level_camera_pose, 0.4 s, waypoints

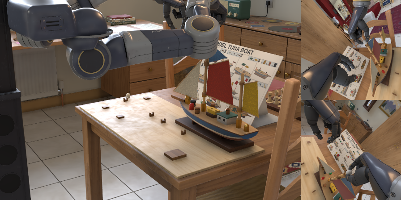R 200 282 1538, -3 100 2, 48 -1 88, 4, tips 15 33 124, 16 60 125, 7 44 67, -10 41 59, -22 41 53. L 101 278 1662, 17 98 -3, -97 18 15, 17, tips 15 -31 125, 24 -63 125, 6 -63 125, -10 -40 66, -21 -39 60. Base. Camera 651, 0 32 95, 100 1 0
R550570635497600502548499588004t500500500i500500500m500500500r500500500l500500500 L525569665517598497403518515017t500500500i500500500m500500500r500500500l500500500 B500500500

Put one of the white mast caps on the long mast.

R550572635497600502548499588000t501505499i501496499l501500501
